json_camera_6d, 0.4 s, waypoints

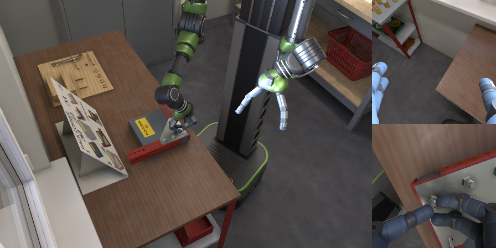R -18 26 1543, -6 67 74, -97 15 -21, 0, tips 0 -9 128, 12 12 130, -12 3 127. L 236 -21 1103, -30 94 17, -85 -34 40, 126, tips 0 75 145, 12 -74 147, -12 -74 147. Base. Camera 1229, 4 -67 -74
{"right": {"position": [-0.018, 0.026, 1.543], "rotation": [0.253, 0.731, -0.633, -0.965, 0.150, -0.213], "gripper": 0.000, "thumb": [0.000, -0.009, 0.128], "index": [0.012, 0.012, 0.130], "middle": [-0.012, 0.003, 0.127]}, "left": {"position": [0.236, -0.021, 1.103], "rotation": [-0.436, 0.023, -0.900, -0.849, -0.343, 0.402], "gripper": 0.126, "thumb": [0.000, 0.075, 0.145], "index": [0.012, -0.074, 0.147], "middle": [-0.012, -0.074, 0.147]}, "base": [0.000, 0.000, 0.000]}

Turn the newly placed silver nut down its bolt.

{"right": {"position": [-0.010, 0.030, 1.541], "rotation": [-0.791, 0.430, -0.436, -0.610, -0.612, 0.503], "gripper": 0.000, "thumb": [0.000, -0.002, 0.125], "index": [0.012, 0.004, 0.127], "middle": [-0.012, 0.003, 0.127]}, "left": {"position": [0.236, -0.020, 1.103], "rotation": [-0.435, 0.023, -0.900, -0.849, -0.343, 0.402], "gripper": 0.126, "thumb": [0.000, 0.075, 0.145], "index": [0.012, -0.074, 0.147], "middle": [-0.012, -0.074, 0.147]}, "base": [0.000, 0.000, 0.000]}
